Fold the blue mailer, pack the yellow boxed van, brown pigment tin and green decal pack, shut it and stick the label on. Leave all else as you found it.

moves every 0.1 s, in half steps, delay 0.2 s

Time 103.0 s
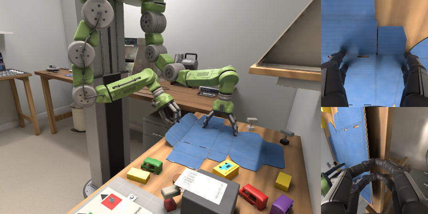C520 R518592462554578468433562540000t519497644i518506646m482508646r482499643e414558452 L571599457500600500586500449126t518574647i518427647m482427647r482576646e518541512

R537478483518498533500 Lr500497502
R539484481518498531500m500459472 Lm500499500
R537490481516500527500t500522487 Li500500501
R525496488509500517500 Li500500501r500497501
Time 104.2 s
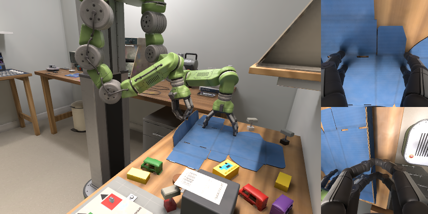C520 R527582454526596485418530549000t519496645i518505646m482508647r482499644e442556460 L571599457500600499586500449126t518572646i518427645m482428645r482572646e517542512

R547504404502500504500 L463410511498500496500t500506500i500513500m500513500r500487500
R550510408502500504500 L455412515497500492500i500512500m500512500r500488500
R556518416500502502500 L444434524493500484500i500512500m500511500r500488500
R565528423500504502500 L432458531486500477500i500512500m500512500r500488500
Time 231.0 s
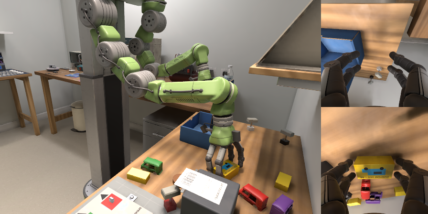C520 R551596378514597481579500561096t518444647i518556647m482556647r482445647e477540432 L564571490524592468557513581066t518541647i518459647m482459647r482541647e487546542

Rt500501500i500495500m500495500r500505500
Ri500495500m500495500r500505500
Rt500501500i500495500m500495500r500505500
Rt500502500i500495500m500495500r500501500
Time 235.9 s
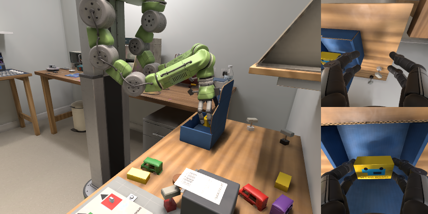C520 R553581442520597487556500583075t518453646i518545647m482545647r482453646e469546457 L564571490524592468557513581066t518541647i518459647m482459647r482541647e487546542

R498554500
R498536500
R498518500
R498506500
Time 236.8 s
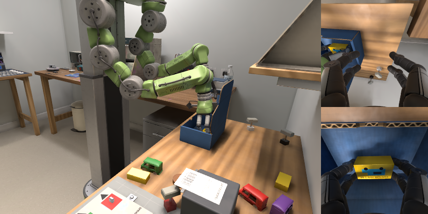C520 R554595442520597487555500583075t518453646i518545647m482545647r482453646e466550457 L564571490524592468557513581066t518541647i518459647m482459647r482541647e487546542

Rt500499500i500501500m500501500r500499500
Rt500498500i500501500m500501500r500499500
Rt500498500i500502500m500502500r500498500
Rt500496500i500504500m500504500r500496500
Rt500498500i500503500m500503500r500497500
Rr500499500
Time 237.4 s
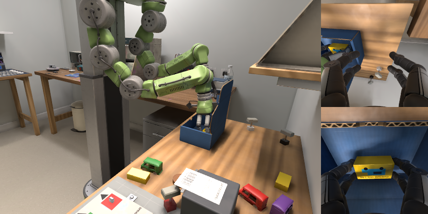C520 R554595442520597487555500583083t518450646i518548647m482548647r482450647e466550457 L564571490524592468557513581066t518541647i518459647m482459647r482541647e487546542

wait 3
R498482500
R496450502
R494428502
R494424502
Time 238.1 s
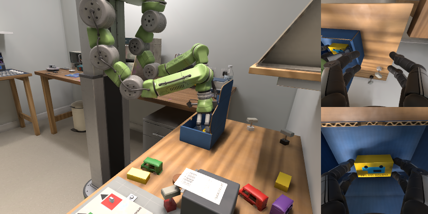C520 R554592442520597487555499583086t518448646i518551647m482551647r482448647e466550457 L564571490524592468557513581066t518541647i518459647m482459647r482541647e487546542

R477438486500502502500
R449464458502506504500
R427484437504508506500
R421490430505510508500
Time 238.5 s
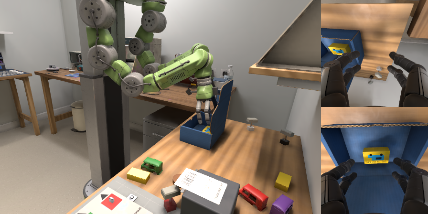C520 R550578441520597487556499583087t518448646i518551647m482551647r482448647e467547457 L564571490524592468557513581066t518541647i518459647m482459647r482541647e487546542

R426494425505512508500
R438500420505512508500
R450504413505512508500
R461510411505512508500
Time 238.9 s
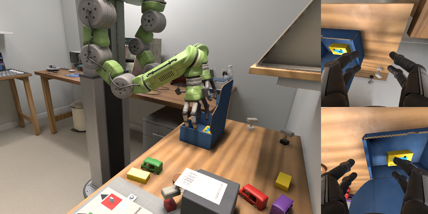C520 R534576425515598490562498578087t518448646i518551647m482551647r482448647e458547453 L564571490524592468557513581066t518541647i518459647m482459647r482541647e487546542

R467512408505512508500
R469512408505512508500
R469512408504512506500
R471512410504512506500
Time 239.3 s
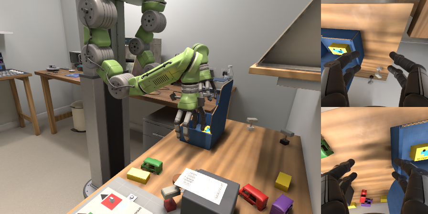C520 R525578406509599493569498572087t518448646i518551647m482551647r482448647e457546447 L564571490524592468557513581066t518541647i518459647m482459647r482541647e487546542

R471512410505512508500
R471512410505512508500
R471512408504512506500
R471512408504512506500
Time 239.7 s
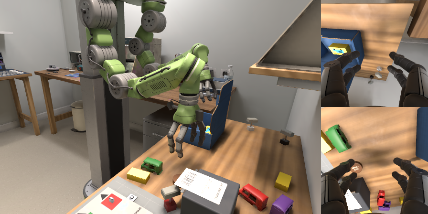C520 R518581386504600498575499566087t518448646i518551647m482551647r482448647e460543437 L564571490524592468557513581066t518541647i518459647m482459647r482541647e487546542

R477508431502510504500
R488502471
R496498496
hold
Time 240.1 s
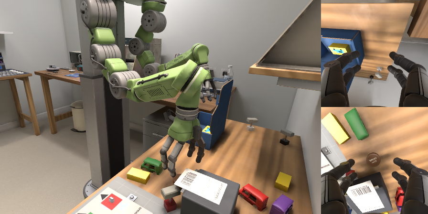C520 R513584369500600502580499560087t518448646i518551647m482551647r482448647e463539425 L564571489524592469557513581066t518541647i518459647m482459647r482541647e487546542

R500496504
hold
hold
R500500500
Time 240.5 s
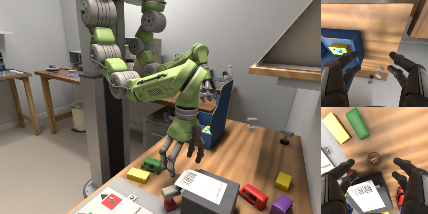C520 R513584369500600501580499560087t518448646i518551647m482551647r482448647e463539425 L564571490524592468557513581066t518541647i518459647m482459647r482541647e487546542

hold
R500498502
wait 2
R498522502t500504501i500498500m500498500r500502500
R498546504498500502500t500510501i500493500m500493500r500508500
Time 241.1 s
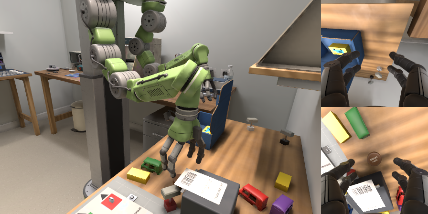C520 R513584369500600501580499560087t518448646i518551647m482551647r482448647e463539425 L564571490524592468557513581066t518541647i518459647m482459647r482541647e487546542

R496554504t500513500i500489500m500489500r500511500
R496550504i500489500m500489500r500512500
R496540504i500496500m500496500r500505500
R498528502t500503500i500495500m500495500r500505500
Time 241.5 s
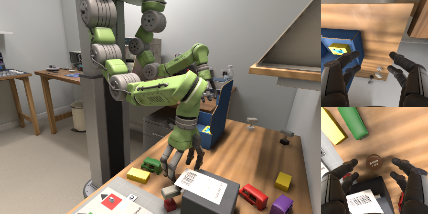C520 R513592369499600500580501560071t518457647i518545647m482545647r482455647e463542426 L564571490524592468557513581066t518541647i518459647m482459647r482541647e487546542

R500514500i500496499m500496499r500504499
Rt500509499i500486498m500486498r500514498
Rt500516497i500477495m500476495r500523495
R498500502t500499500i500502501m500501501r500498501
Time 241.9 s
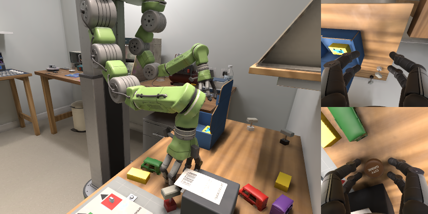C520 R513599369499600500580500560058t518463647i518537647m482538647r482462647e462544427 L564571490524592468557513581066t518541647i518459647m482459647r482541647e487546542

Ri500510502
Rt500502501i500504502m500504502r500496502
Rt500504500i500500501m500501500r500500501
Rt500505500i500499500r500501500
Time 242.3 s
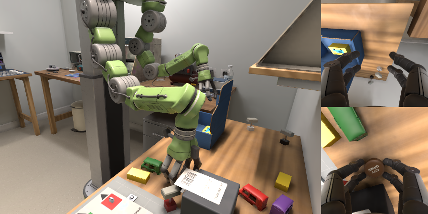C520 R513599369499600500580500560047t518467646i518530646m482530646r482469646e462544427 L564571489524592468557513581066t518541647i518459647m482459647r482541647e487546542

Rt500505500i500501500m500501500r500499500
hold
Rt500505500
Rt500505500
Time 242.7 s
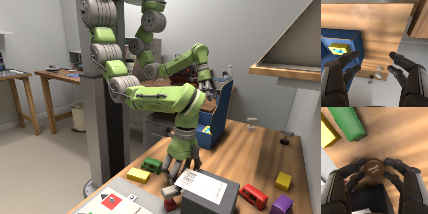C520 R513599369499600500580500560042t518473646i518531647m482531646r482468647e462544427 L564571490524592468557513581066t518541647i518459647m482459647r482541647e487546542

Rt500505500
Rt500505500
Rt500505500
Rt501500500i500499500m500499500r500501500
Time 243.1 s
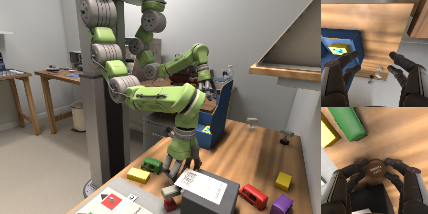C520 R513599369499600500580500560035t518480646i518531647m482531646r482468647e462544427 L564571490524592468557513581066t518541647i518459647m482459647r482541647e487546542

Rt500503499i500492499m500492499r500508499
Rt500507497i500485497m500485497r500515497
Rt500511496i500484496m500482496r500517496
Rt500509496i500492498m500488497r500509497
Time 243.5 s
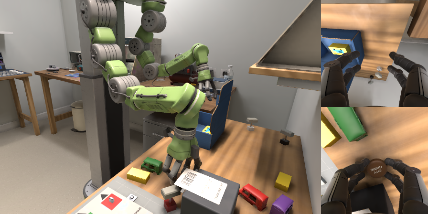C520 R513599369499600500580500560031t519482647i518529646m482531646r482470647e462544427 L564571490524592468557513581066t518541647i518459647m482459647r482541647e487546542

Rt500508497i500496499m500491498r500503499
Rm500492498r500502499
hold
Rt499507497
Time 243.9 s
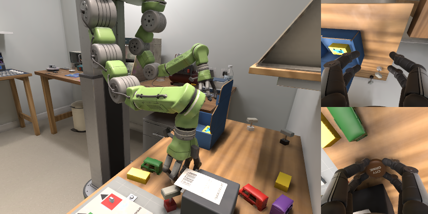C520 R513599369499600500580500560026t519483646i518525646m482527646r482478645e462544427 L564571490524592468557513581066t518541647i518459647m482459647r482541647e487546542

R498484500
R498458500
R500436502
R500430506m500490498
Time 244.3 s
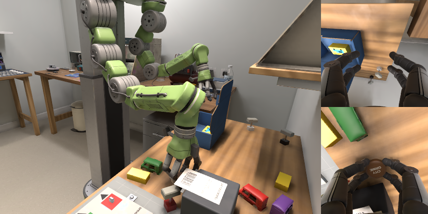C520 R513596369499600500580500560026t519483646i518525646m482527646r482478645e462544427 L564571489524592468557513581066t518541647i518459647m482459647r482541647e487546542

R506436524500496500500t500509497i500493498m500489497r500505499
R516450555500492500500t500510496i501491497m501487496r500507498
R524468580500490500500t499511496m501486496
R529482594500488500500i501491498
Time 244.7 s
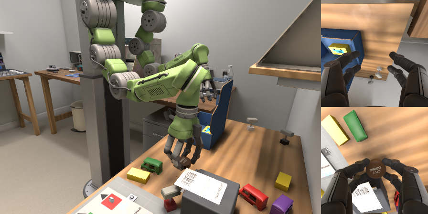C520 R514583373500600500579500561026t519483646i518525646m482527646r482478645e463540427 L564571489524592469557513581066t518541647i518459647m482459647r482541647e487546542

R529488602500486502500i501491498m501487497
R529492602502486502500i501492498m501487497r501507498
R531492602502486500500
R529492602502488500500
